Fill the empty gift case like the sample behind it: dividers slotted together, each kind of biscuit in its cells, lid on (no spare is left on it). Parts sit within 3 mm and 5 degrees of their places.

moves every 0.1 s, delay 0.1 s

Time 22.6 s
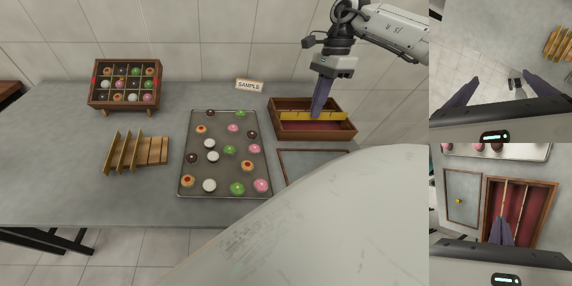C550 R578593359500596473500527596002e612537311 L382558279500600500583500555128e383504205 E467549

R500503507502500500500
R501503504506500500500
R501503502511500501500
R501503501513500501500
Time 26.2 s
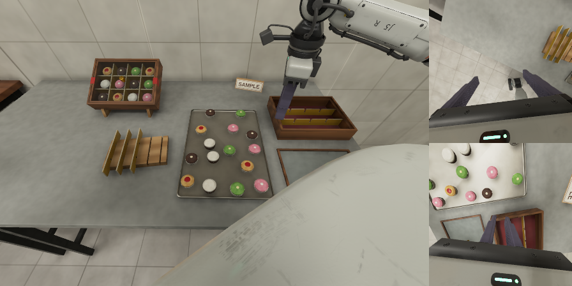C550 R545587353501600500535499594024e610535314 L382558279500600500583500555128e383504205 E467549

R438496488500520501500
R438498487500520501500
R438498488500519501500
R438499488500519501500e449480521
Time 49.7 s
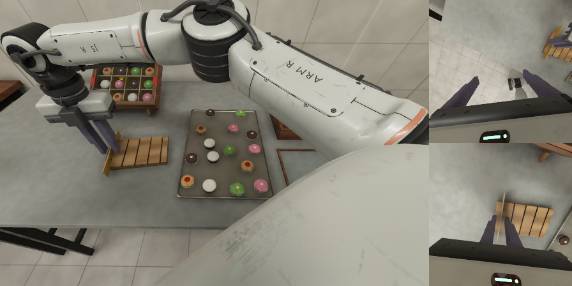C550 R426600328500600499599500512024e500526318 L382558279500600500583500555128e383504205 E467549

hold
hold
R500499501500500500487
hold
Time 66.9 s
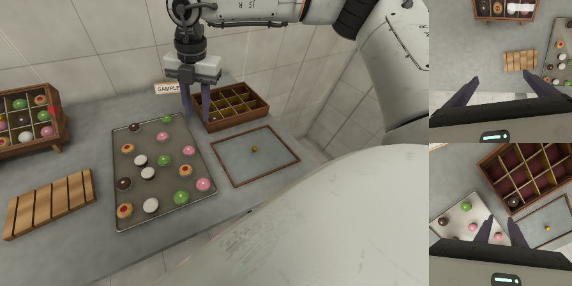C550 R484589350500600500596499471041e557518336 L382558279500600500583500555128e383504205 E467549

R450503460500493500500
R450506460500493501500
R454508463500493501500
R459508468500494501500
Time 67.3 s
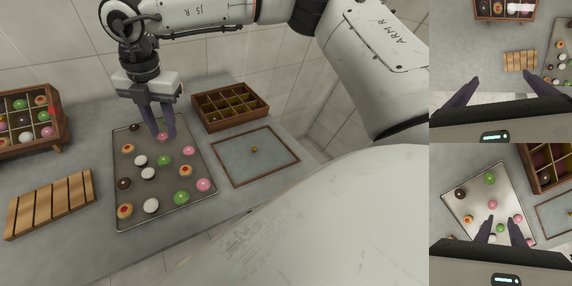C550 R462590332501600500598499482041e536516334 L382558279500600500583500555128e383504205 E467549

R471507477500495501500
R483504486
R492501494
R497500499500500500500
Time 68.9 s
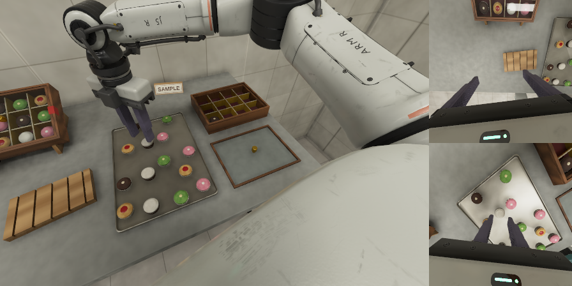C550 R448593336500600500593500464041e523519331 L382558279500600500583500555128e383504205 E467549

hold
hold
hold
R499504502
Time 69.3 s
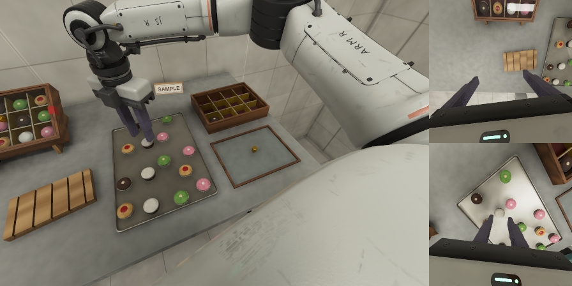C550 R448593336500600500593500464041e523519331 L382558279500600500583500555128e383504205 E467549

R499508504
R499514505
R500517504500500500497
R500516503
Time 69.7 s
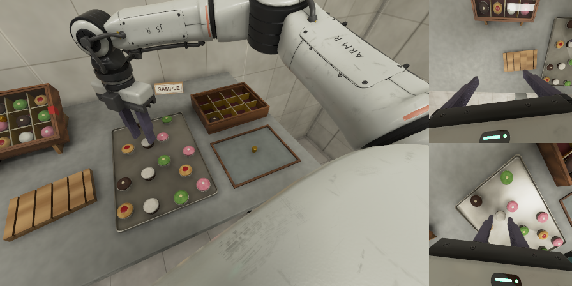C550 R448598337500600500593500464041e523521331 L382558279500600500583500555128e383504205 E467549

R500510502
R500505500
R500501500500500500497
R500500500
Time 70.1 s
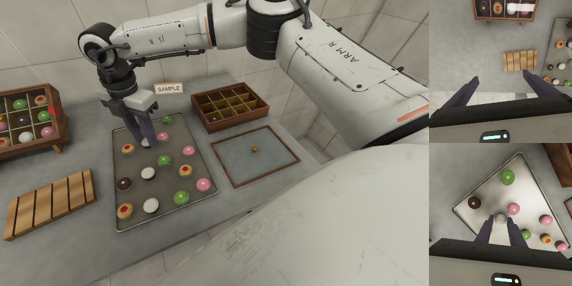C550 R448601338500600500593500464035e522523332 L382558279500600500583500555128e383504205 E467549

R500500500500500500497
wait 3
R501495500
R502488501
R507481505500503500500
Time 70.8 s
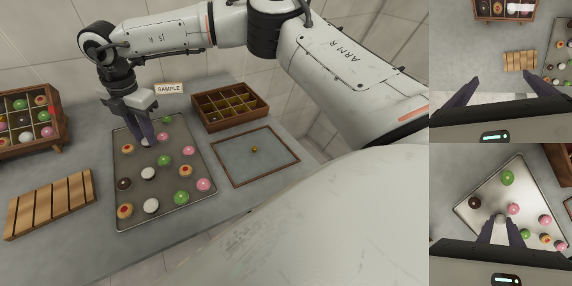C550 R448600338500600500593500464034e522523332 L382558279500600500583500555128e383504205 E467549

R516476512500506500500
R529476523500509500500
R540480531500513500500e537487507
R548486536500515500500
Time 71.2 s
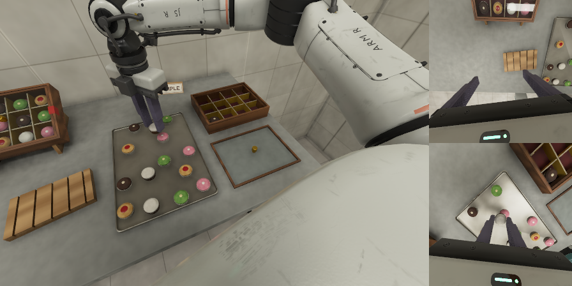C550 R458590345500600500589500454034e530518333 L382558279500600500583500555128e383504205 E467549

R550490539500516500500
R551495540500517499500
R551500539500517499500
R545505534500514499500
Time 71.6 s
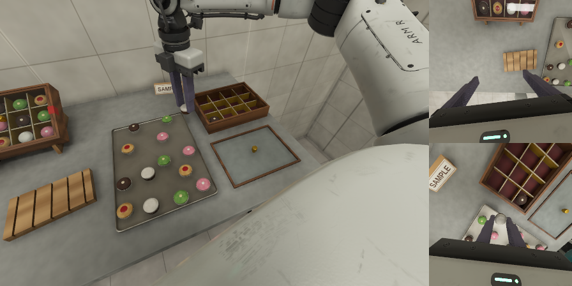C550 R479587362500600500574500433034e548516336 L382558279500600500583500555128e383504205 E467549

R536509528500512500500
R523509519501508500500
R512507510501504499500
R505504503
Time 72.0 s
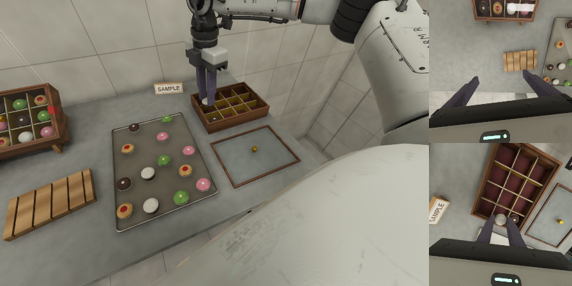C550 R493590373499600500563501422034e559519337 L382558279500600500583500555128e383504205 E467549

hold
hold
hold
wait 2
R499502500
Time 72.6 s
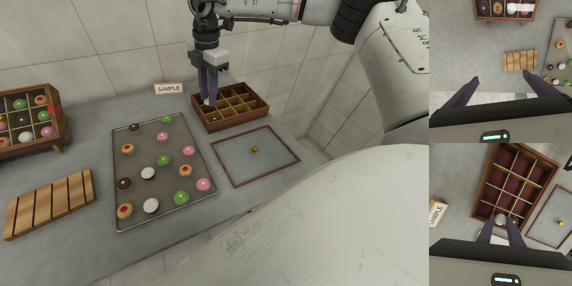C550 R494591373500600501563500422034e560520337 L382558279500600500583500555128e383504205 E467549

R499506500
R500511500499500500500
R500514501
R499512501
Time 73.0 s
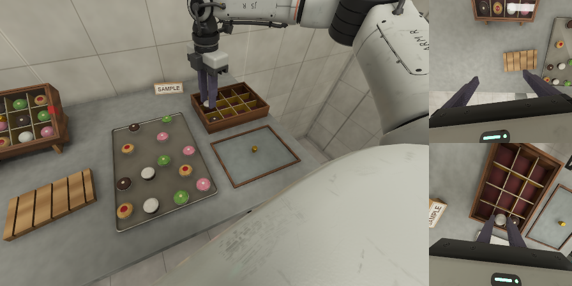C550 R494593373500600500563500422034e559521337 L382558279500600500583500555128e383504205 E467549

R499508500500500501503
hold
hold
R500500500
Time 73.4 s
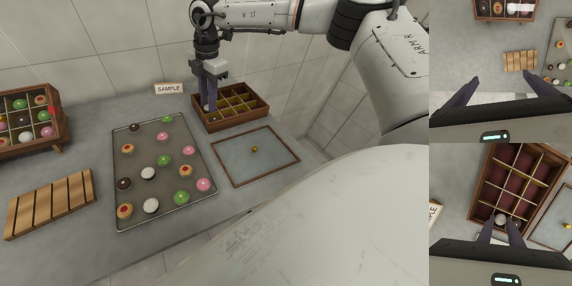C550 R493597373499600500563500422034e559522337 L382558279500600500583500555128e383504205 E467549

hold
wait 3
R499496499
R499491496500498500504
R497486486500494500500
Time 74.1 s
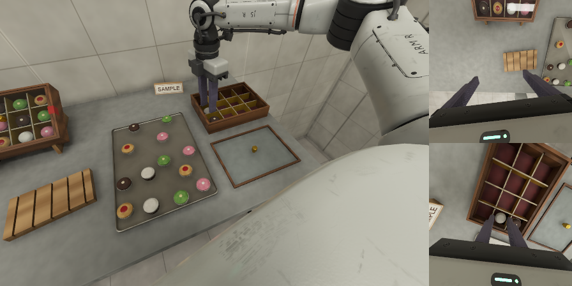C550 R493596373499600500563500422037e559522337 L382558279500600500583500555128e383504205 E467549

R494484474500490499500e504487496
R490487459500485499500
R488491447500481500500
R488496442499478500500
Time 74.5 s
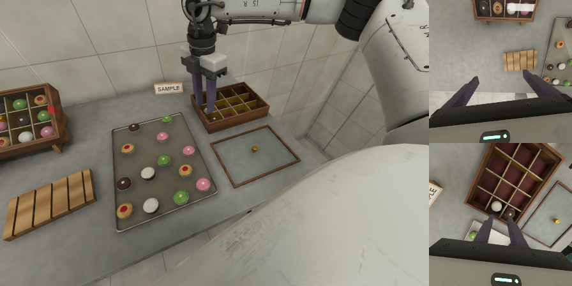C550 R491590362500600500574500432041e561518336 L382558279500600500583500555128e383504205 E467549

R487499441499478500500
R486503440499478500500
R486505440499478500500
R487507444499479499500
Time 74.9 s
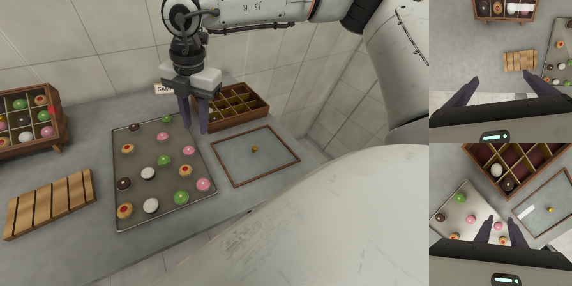C550 R485589336500600500592500460041e560515336 L382558279500600500583500555128e383504205 E467549

R489508451499482500500e479495499
R492507465499487500500
R495504479499492500500
R498502490499496500500
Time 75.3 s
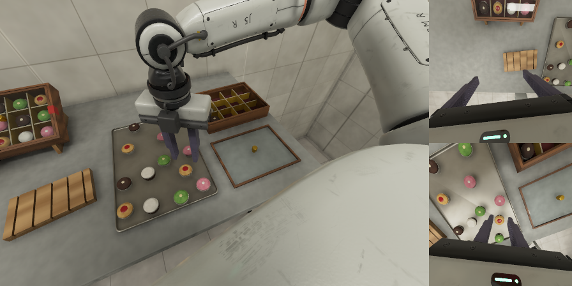C550 R481592316501600501599500486041e552513335 L382558279500600500583500555128e383504205 E467549

hold
hold
hold
hold
R499504500
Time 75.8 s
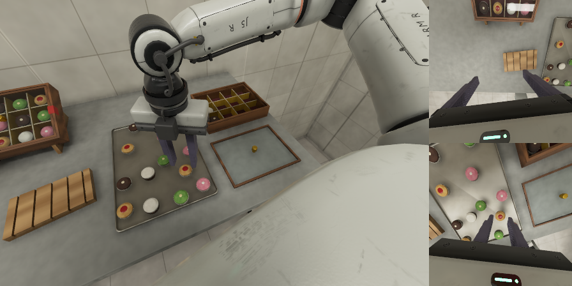C550 R480593313501600500599499490041e550513335 L382558279500600500583500555128e383504205 E467549

R499508500
R500514500
R500517500500500501497
R500515500
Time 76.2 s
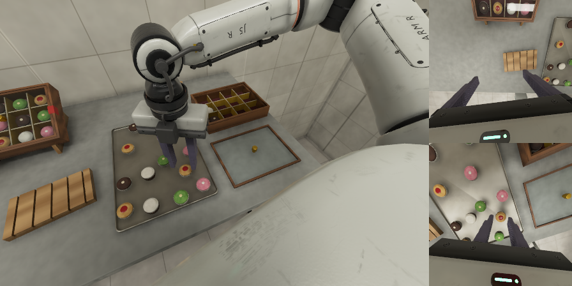C550 R480596313501600500599499489041e550515336 L382558279500600500583500555128e383504205 E467549

R500510500
R500505500
R500502500500501500496
hold
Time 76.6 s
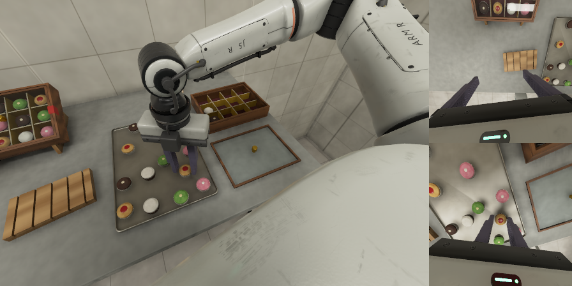C550 R480601313500600500599500490038e550517336 L382558279500600500583500555128e383504205 E467549

R500500500500500500497
hold
hold
hold
R500494500
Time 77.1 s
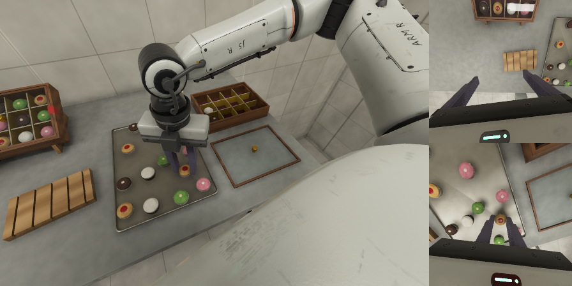C550 R480601313500600500599500489035e550517337 L382558279500600500583500555128e383504205 E467549

R500488502
R501480509500501500500
R503475520500502500500
R504474536500504500500
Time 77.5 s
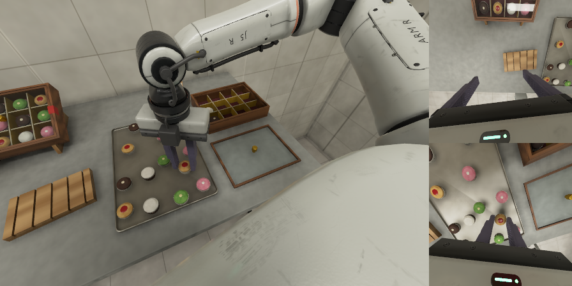C550 R480596315500600500599500488035e551516336 L382558279500600500583500555128e383504205 E467549

R506477550500505500500
R507483559500506500500
R508488563501506500500e506501500
R508494565501507499500e500503501
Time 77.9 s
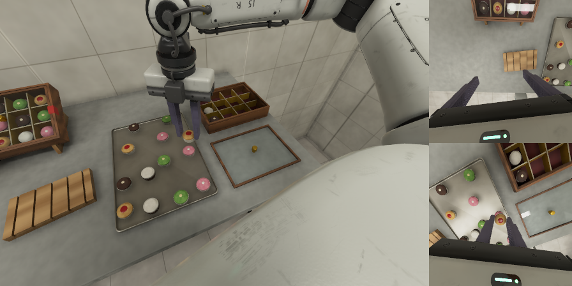C550 R482586335499600499598501481035e558515336 L382558279500600500583500555128e383504205 E467549

R508498566501507500500e495505502
R508504566501507500500e489507503
R507506565501506500500
R506509557502506500500
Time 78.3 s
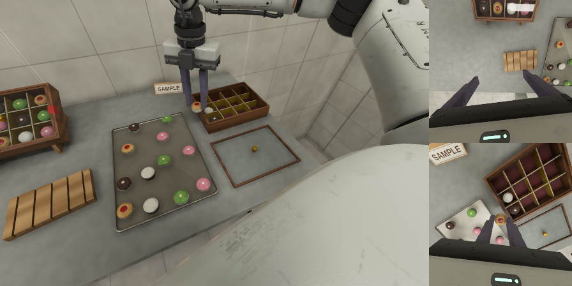C550 R486585363500600499596500471035e556517336 L382558279500600500583500555128e383504205 E467549

R505512547502505499500
R503511531
R501508516501501500500
R500504507
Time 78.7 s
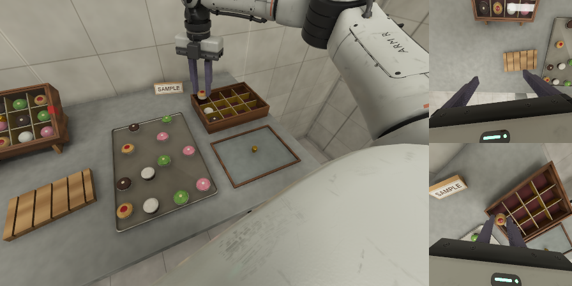C550 R488589383500600499594500465035e547522337 L382558279500600500583500555128e383504205 E467549

hold
hold
R499500500501500500500
R500500500
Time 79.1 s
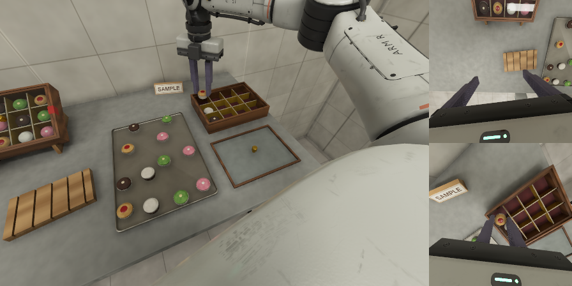C550 R488590385500600500593500464035e546523338 L382558279500600500583500555128e383504205 E467549

hold
hold
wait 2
R500502500
R500506500
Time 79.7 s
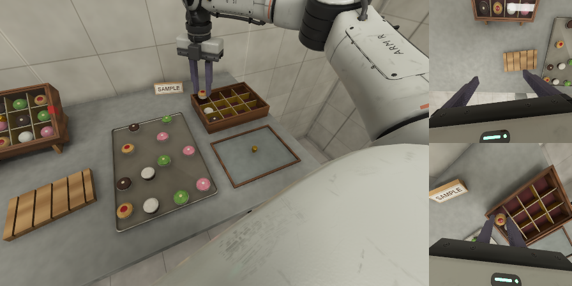C550 R488590385500600501593500464035e547522338 L382558279500600500583500555128e383504205 E467549

R500510499
R500513499499501500500
R500511500
R500507500500500500503
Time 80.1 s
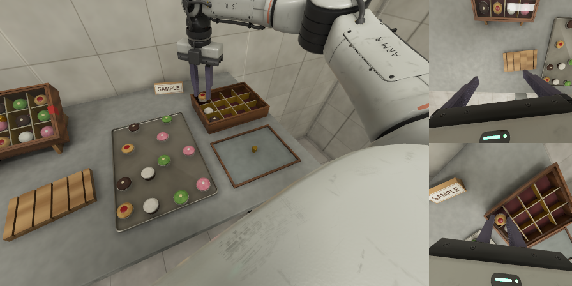C550 R488594385500600500593500464035e547524338 L382558279500600500583500555128e383504205 E467549

R500503500
hold
R500501500
hold
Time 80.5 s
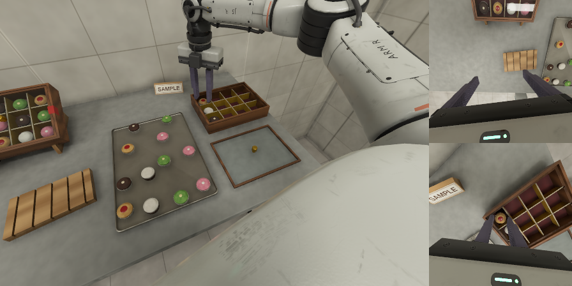C550 R488596385500600500593500464038e547525338 L382558279500600500583500555128e383504205 E467549

hold
hold
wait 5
R499495499
R497491497500500500504
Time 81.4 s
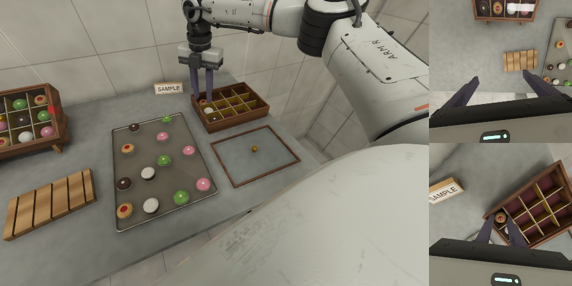C550 R488596385500600500593500464038e547525338 L382558279500600500583500555128e383504205 E467549

R490486489
R480484480
R470486470
R462491462
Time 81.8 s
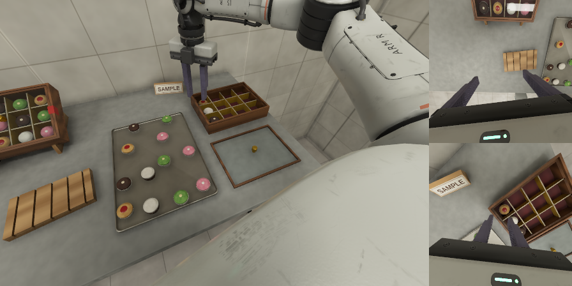C550 R482590379500600500593500464042e546522338 L382558279500600500583500555128e383504205 E467549

R458495458
R457498457
R457501456e470494492
R457503456e467495490
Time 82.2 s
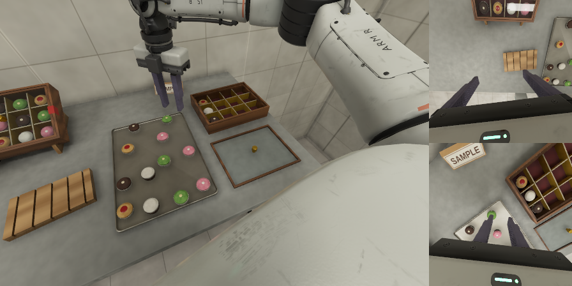C550 R464588360500600500593500464042e536519335 L382558279500600500583500555128e383504205 E467549

R457505456
R457506457
R461508460
R465508465
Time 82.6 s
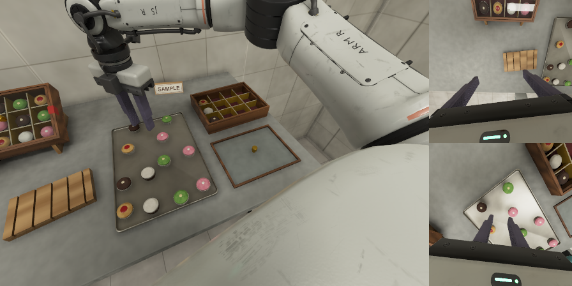C550 R445590341500600500593500464042e521518330 L382558279500600500583500555128e383504205 E467549

R475506475
R485504485500500500500
R493502494
R498501498
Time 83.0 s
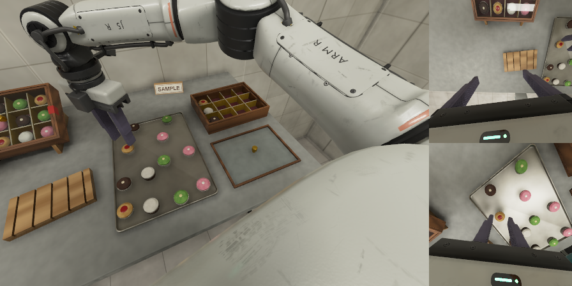C550 R436593331501600500593499464042e510520325 L382558279500600500583500555128e383504205 E467549

hold
hold
hold
R500504500
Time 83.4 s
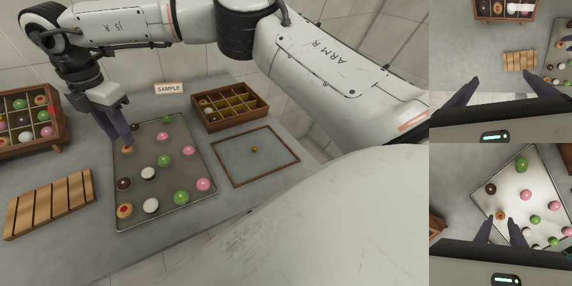C550 R436593331500600500593500464042e510520324 L382558279500600500583500555128e383504205 E467549

R500508500
R500514500
R500517500500500501497
R500515500
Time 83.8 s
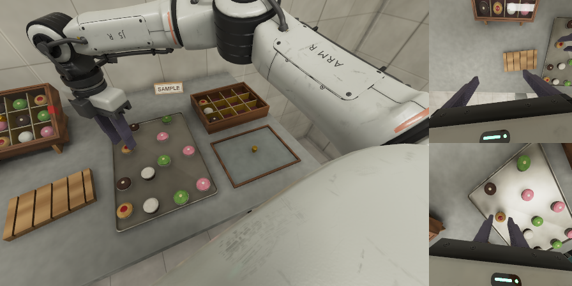C550 R436597331500600500593500464042e510522325 L382558279500600500583500555128e383504205 E467549

R500511501
hold
R500501500500500500496
hold
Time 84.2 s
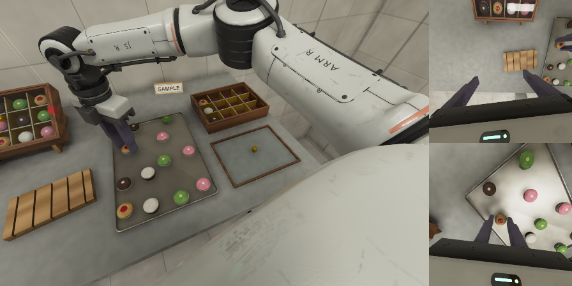C550 R436601331500600500593500464037e510524326 L382558279500600500583500555128e383504205 E467549

R500500500500500500497
hold
R500500500500500500497
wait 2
R500495500500500500496
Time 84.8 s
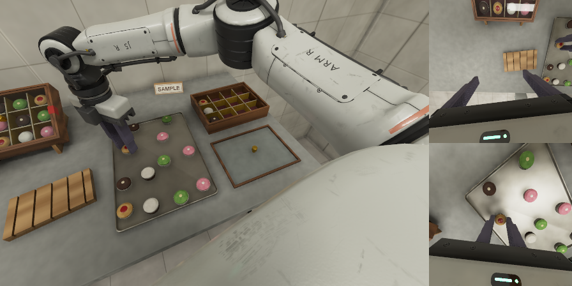C550 R436601331500600500593500464034e510524326 L382558279500600500583500555128e383504205 E467549

R501489500500499500509
R508481504500498500500
R517477508500497500500
R532478515499494500500
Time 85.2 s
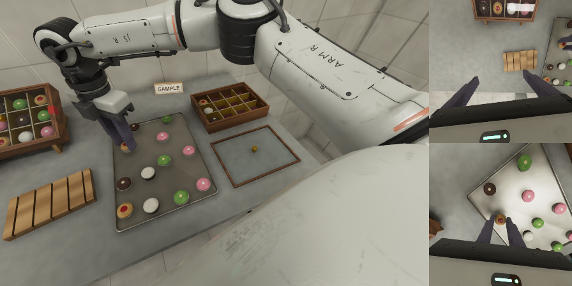C550 R437597332500600500594501465033e512522326 L382558279500600500583500555128e383504205 E467549

R544481521499491499500
R552485525500490499500
R555489526500489499500
R557492526499489499500
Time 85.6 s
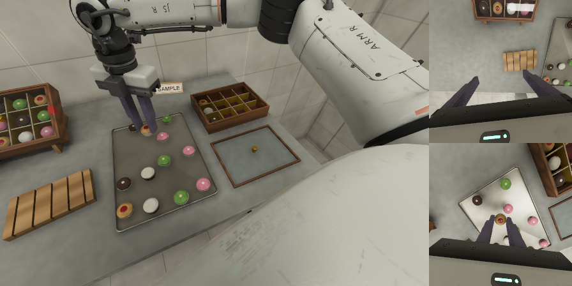C550 R454588340499600500597501476034e530517333 L382558279500600500583500555128e383504205 E467549

R557494526499489499500e552497506
R557496527500488500500
R557499527500488499500
R557503527500489499500
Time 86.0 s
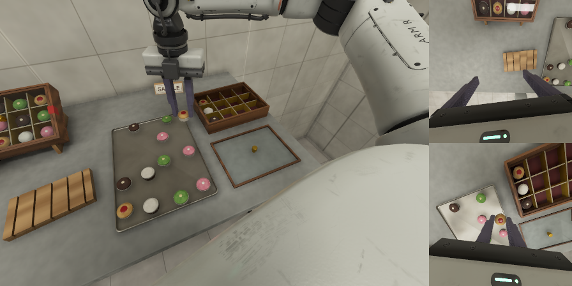C550 R479585352499600500600501494034e553516336 L382558279500600500583500555128e383504205 E467549

R556506526500489499500
R549508523500490499500
R540510518500492499500
R526509512501495499500
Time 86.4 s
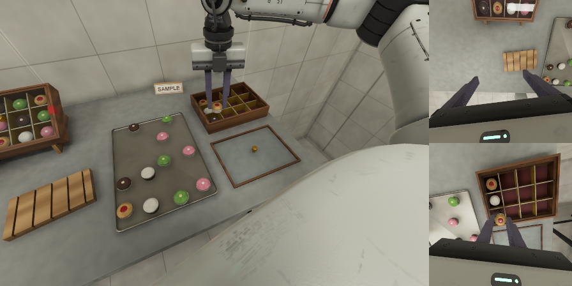C550 R503587363500600499599501510034e573521335 L382558279500600500583500555128e383504205 E467549

R513506506500497500500
R504503502500499500500
hold
hold
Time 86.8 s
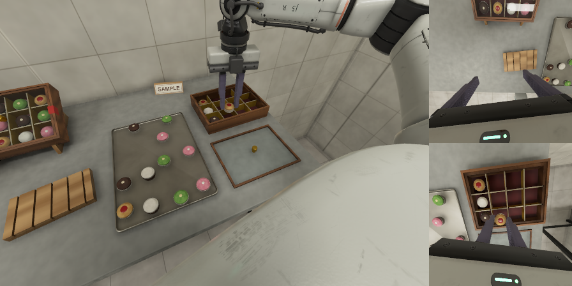C550 R511590367500600499599500516034e578523334 L382558279500600500583500555128e383504205 E467549

hold
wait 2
R500503500
R500506500
R500511500
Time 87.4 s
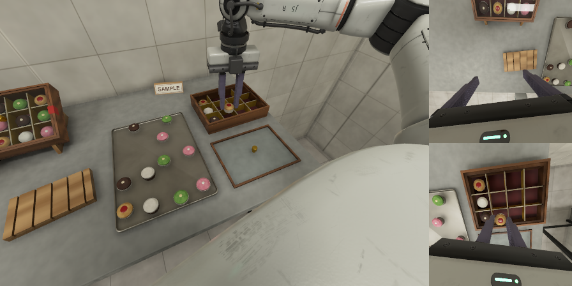C550 R511591367500600500599500516034e578524334 L382558279500600500583500555128e383504205 E467549

R500514500
R500512500
R500508500501499500510
R500504500e499497500
